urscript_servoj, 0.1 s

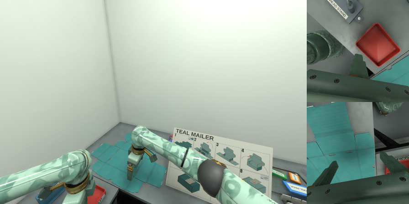R joints 69 -1 -66 61 91 -106 23, 535 47 102, 6 16 -98, -91 42 1, 110. L joints 70 51 -80 116 111 -114 17, 389 231 98, -6 6 -100, 99 10 -6, 0. Torso joints 392. Base. Head -5 21. Camera 141 -8 609, 93 -8 -36, -9 -100 0
servoj([1.2044, -0.0249, -1.1468, 1.0643, 1.5928, -1.8446, 0.4037]) # right
rq_move(0) # right
servoj([1.2169, 0.8842, -1.3981, 2.0208, 1.9355, -1.9819, 0.2941]) # left
rq_move(255) # left
set_torso([0.392])
set_base([0.000, 0.000, 0.0000])
set_head([-0.0891, 0.3666])

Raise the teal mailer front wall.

servoj([1.2036, -0.0218, -1.1466, 1.0695, 1.5936, -1.8455, 0.4057]) # right
servoj([1.2181, 0.8830, -1.3992, 2.0224, 1.9360, -1.9831, 0.2977]) # left
set_base([0.020, 0.011, -0.0171])
